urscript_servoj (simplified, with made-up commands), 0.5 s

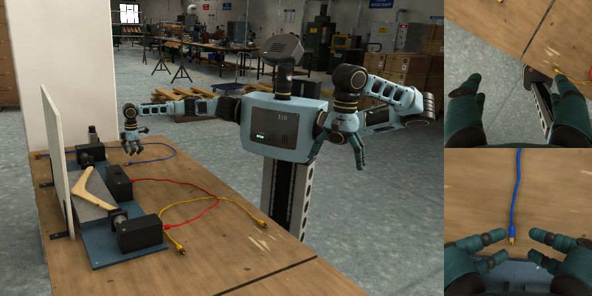R joints 110 121 -107 81 81 -89 -107, 185 -691 834, 0 2 -100, 35 94 2, 28, tips 19 -22 109, 19 22 109, -19 22 109, -19 -22 109. L joints 150 63 -121 104 -59 107 -51, 395 307 1121, 0 0 -100, 0 -100 0, 112, tips 19 66 131, 19 -66 131, -19 -66 131, -19 66 131. Torso joints 629. Base. Camera 1346 497 1466, -81 -48 -34, -52 85 4
right: servoj([1.9256, 2.1117, -1.8762, 1.4188, 1.4055, -1.5554, -1.8721])
right: rq_move(192)
right: set_thumb([0.019, -0.022, 0.109])
right: set_index([0.019, 0.022, 0.109])
right: set_middle([-0.019, 0.022, 0.109])
right: set_ring([-0.019, -0.022, 0.109])
left: servoj([2.6231, 1.0973, -2.1092, 1.8201, -1.0369, 1.8703, -0.8923])
left: rq_move(0)
left: set_thumb([0.019, 0.066, 0.131])
left: set_index([0.019, -0.066, 0.131])
left: set_middle([-0.019, -0.066, 0.131])
left: set_ring([-0.019, 0.066, 0.131])
set_torso([0.629])
set_base([0.000, 0.000, 0.0000])

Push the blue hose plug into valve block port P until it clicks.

right: servoj([1.9230, 2.1179, -1.9009, 1.3811, 1.3971, -1.5128, -1.9231])
left: set_thumb([0.019, 0.065, 0.131])
left: set_index([0.019, -0.065, 0.131])
left: set_middle([-0.019, -0.065, 0.131])
set_base([0.000, 0.000, 0.0003])
